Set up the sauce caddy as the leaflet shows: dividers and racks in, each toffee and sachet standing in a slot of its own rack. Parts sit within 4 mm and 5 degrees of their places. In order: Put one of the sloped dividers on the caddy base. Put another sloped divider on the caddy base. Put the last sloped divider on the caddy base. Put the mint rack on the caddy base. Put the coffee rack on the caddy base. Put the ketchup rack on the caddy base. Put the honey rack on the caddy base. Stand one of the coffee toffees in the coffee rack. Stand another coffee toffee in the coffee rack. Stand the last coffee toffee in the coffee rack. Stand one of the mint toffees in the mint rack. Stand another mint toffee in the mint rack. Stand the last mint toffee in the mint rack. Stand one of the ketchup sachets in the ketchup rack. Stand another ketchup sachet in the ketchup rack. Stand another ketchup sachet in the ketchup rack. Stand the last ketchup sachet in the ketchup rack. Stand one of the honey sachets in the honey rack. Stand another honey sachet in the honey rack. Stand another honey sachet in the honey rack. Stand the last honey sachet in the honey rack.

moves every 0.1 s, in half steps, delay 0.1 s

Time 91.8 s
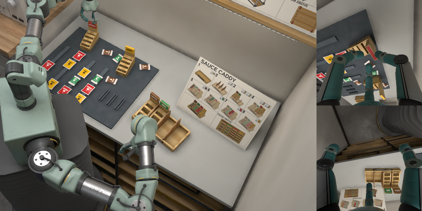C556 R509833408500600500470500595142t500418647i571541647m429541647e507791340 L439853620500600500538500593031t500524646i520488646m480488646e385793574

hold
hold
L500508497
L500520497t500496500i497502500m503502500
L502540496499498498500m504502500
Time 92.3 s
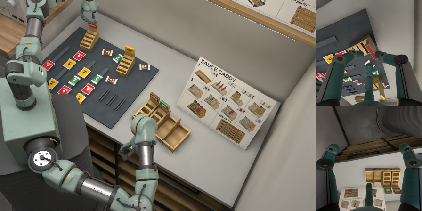C556 R509833408500600500470500595142t500418647i571541647m429541647e507791340 L440854620500600500538500593030t500523646i520489646m480488646e386794574

L503554498t500496500i496502500m504502500
L503554498t500496500i496502500m504502500
L503544498t500498500i496502500m504503500
L500528497t500501500i496502500m504503500
L499512496t500501500i496502500m504503500
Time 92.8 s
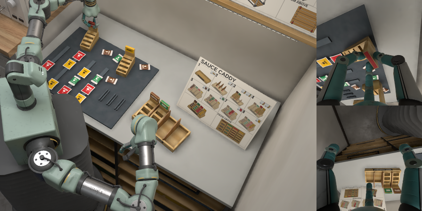C556 R509833409500600500470500595142t500418647i571541647m429541647e507791340 L441864620500600499537501593019t500519647i514492646m486492647e387796574

L498502497502500499500i496502500m504502500
Li496502500m504502500
Li496503500m505503500
Li496503500m505503500
Li500501500m505503500
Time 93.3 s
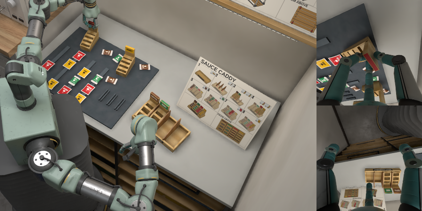C556 R509833408500600500470500595142t500418647i571541647m429541647e507791340 L440864619501600500537500593012t500521647i509494647m491494647e387796574

Lt500499499i499501499m504503499
Lt500490496i489507493m511507493
Lt500481491i479513485m520513484
L499488496t500475487i473516478m525516477
L499474496m525516477
L502446493m525516477
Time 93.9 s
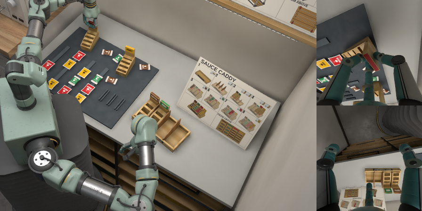C556 R509833409500600500470500595142t500418647i571541647m429541647e507791340 L440864620500600500537500593005t500518646i506496645m495496646e386796574

L509424485
L530416457501504502500t500478488
L554424426502506503500
L580440395504508505500
L597452374505510506500
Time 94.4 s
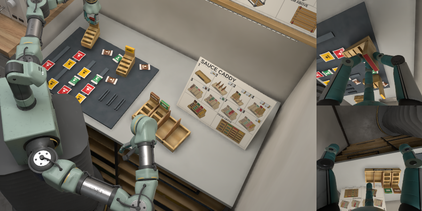C556 R509833408500600500470500595142t500418647i571541647m429541647e507791340 L445852613500600501539499592005t500518646i506496645m495496646e386793574

L606460362506510508500
L607464357506510508500e574478498
L607464357505510506500e592478497
L605464355505512506500e605476492
L607464357505512506500e620476485
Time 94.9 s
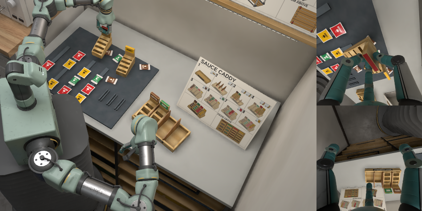C556 R509833408500600500470500595142t500418647i571541647m429541647e507791340 L463845589496600505544498590005t500518646i506496645m495496646e396791574

L607466357503512508500
L607466357503510508500
L608466356503510508500
L608464356505510506500
L608464356506512508500
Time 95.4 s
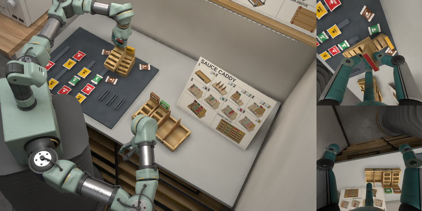C556 R509833408500600500470500595142t500418647i571541647m429541647e507791340 L486839559491599509551497586005t500518646i506496645m495496646e425785567

L607464357506512508500
L607466357505512509500
L605466355503510508500
L607466357503510508500
L605466358503510508500
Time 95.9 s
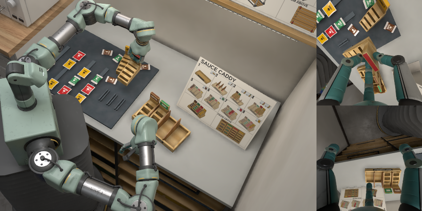C556 R509833408500600500470500595142t500418647i571541647m429541647e507791340 L507833532486598513558497581005t500518646i506496645m495496646e452778549

L600468364505510506500
L581474389504510505500
L556480419
L531486456
L513490480500502500500
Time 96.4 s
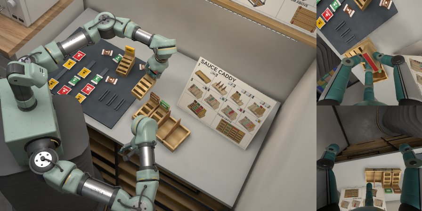C556 R510833408500600500470500595142t500418647i571541647m429541647e507791340 L523828509483597517563497578005t500518646i505496645m495496646e469774527

hold
hold
L497498500
hold
hold
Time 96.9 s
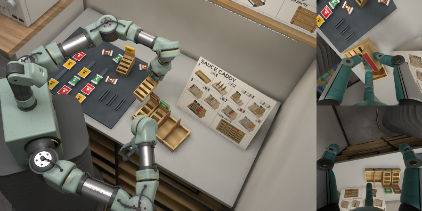C556 R509833408500600500470500595142t500418647i571541647m429541647e507791340 L525827507483597517563497577005t500518646i505496645m495496646e469773526

hold
hold
L492498503
hold
hold
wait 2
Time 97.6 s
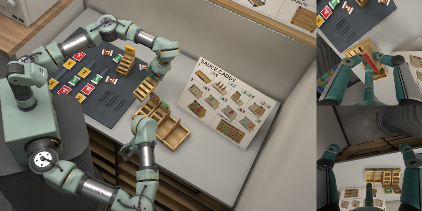C556 R509833408500600500470500595142t500418647i571541647m429541647e507791340 L524828508483597517563497577005t500518646i505496645m495496646e469774526

B501498499
B506489497
B514476494
B521463491
B525454489
